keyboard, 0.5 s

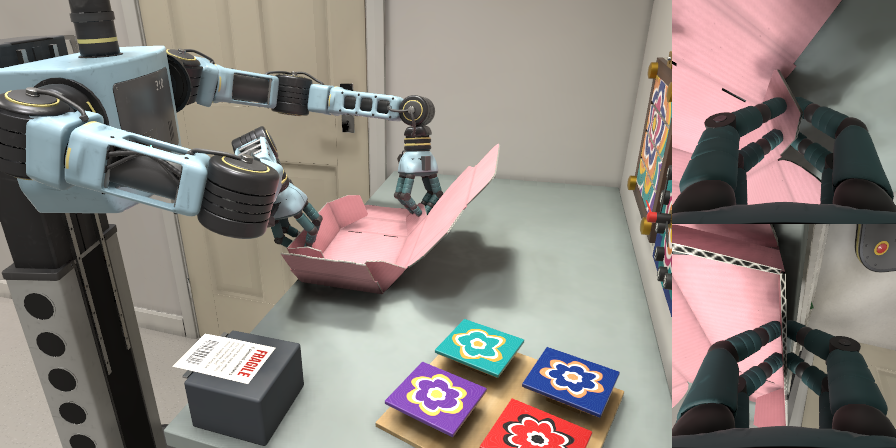R -84 466 968, 35 93 10, -90 31 30, 0, tips 18 -8 129, 19 6 129, -19 6 129, -19 -7 129. L 164 465 1111, -1 96 -27, 95 10 30, 1, tips 18 12 128, 19 -5 127, -19 -8 128, -19 9 128. Base. Camera 517, -2 40 91, 100 5 0

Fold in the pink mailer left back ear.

L> a35 r5 s11 i1 q32 j8 x1 thumb 0 -2 -1 index 0 0 -1 middle 0 2 -1 ring 0 -1 -1
